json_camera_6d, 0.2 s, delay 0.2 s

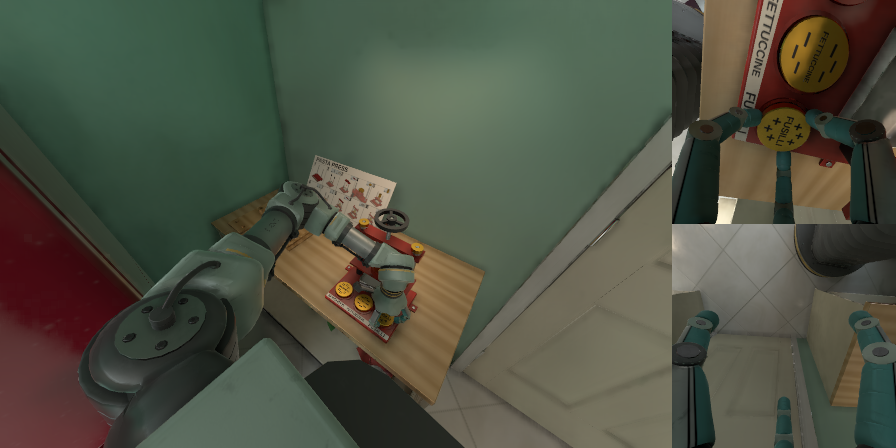R 468 318 244, 0 77 63, -42 -58 70, 142, tips 0 -82 147, 71 41 147, -71 41 147. L 149 279 682, 4 74 67, -18 -66 73, 53, tips 0 34 146, 30 -17 146, -29 -17 146. Base. Head 44 39. Camera 684, 0 -77 -64
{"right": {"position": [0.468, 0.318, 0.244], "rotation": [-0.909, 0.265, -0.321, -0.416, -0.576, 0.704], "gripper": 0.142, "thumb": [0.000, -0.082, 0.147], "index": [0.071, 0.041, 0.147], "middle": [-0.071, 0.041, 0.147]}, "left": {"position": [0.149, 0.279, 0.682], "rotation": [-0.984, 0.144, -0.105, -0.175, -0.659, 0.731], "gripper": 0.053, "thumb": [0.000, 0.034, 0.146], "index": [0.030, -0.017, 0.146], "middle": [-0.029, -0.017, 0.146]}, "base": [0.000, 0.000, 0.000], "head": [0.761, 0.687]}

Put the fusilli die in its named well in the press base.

{"right": {"position": [0.468, 0.318, 0.244], "rotation": [-0.909, 0.265, -0.321, -0.416, -0.576, 0.703], "gripper": 0.142, "thumb": [0.000, -0.082, 0.147], "index": [0.071, 0.041, 0.147], "middle": [-0.071, 0.041, 0.147]}, "left": {"position": [0.149, 0.279, 0.683], "rotation": [-0.984, 0.144, -0.106, -0.175, -0.659, 0.731], "gripper": 0.054, "thumb": [0.000, 0.036, 0.146], "index": [0.031, -0.018, 0.146], "middle": [-0.031, -0.018, 0.146]}, "base": [0.000, 0.000, 0.000], "head": [0.760, 0.687]}
